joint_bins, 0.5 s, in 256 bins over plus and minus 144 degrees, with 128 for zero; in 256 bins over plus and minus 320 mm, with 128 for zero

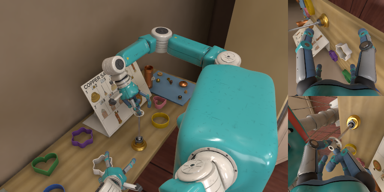R joints 89 38 -74 96 -57 95 -40, 341 -82 1027, -50 1 -87, 38 -89 -23, 11, tips 0 -25 122, -17 0 79, 0 -1 114, -43 0 123. L joints 61 77 -94 135 26 -11 72, 339 144 910, 28 -77 -58, -66 28 -70, 126, tips 0 73 123, 73 0 123, 0 -73 123, -73 0 123. Torso joints 459. Base. Camera 56 627 1697, 28 -74 -62, -93 -36 1

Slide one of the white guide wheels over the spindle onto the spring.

123 126 125 127 122 124 126 0 128 128 128 128 128 128 128 128 128 128 128 128 128 128 128 128 128 128 128 255 128 128 128 128 128 128 128 128 128 128 128 128 128 128 128 128
